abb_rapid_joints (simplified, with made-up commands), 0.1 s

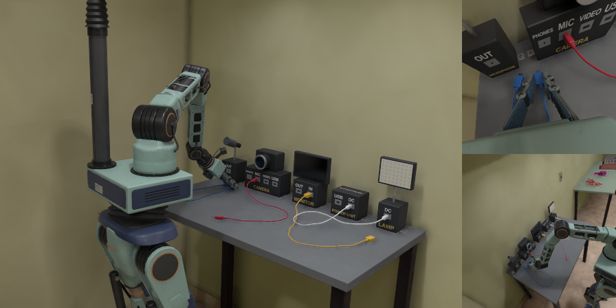R joints -33 68 10 90 59 -39 -33, 628 336 23, 74 1 -67, 1 -100 0, 20. Torso joints 435. Base. Camera -739 -1266 687, 63 74 -24, 77 -64 3
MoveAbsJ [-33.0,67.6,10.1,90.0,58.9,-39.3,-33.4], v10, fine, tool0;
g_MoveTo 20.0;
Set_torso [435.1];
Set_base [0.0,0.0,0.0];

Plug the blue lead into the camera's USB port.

MoveAbsJ [-33.0,63.9,10.5,94.8,58.6,-40.1,-32.2], v200, fine, tool0;
g_MoveTo 0.0;
Set_base [0.1,0.0,0.0];
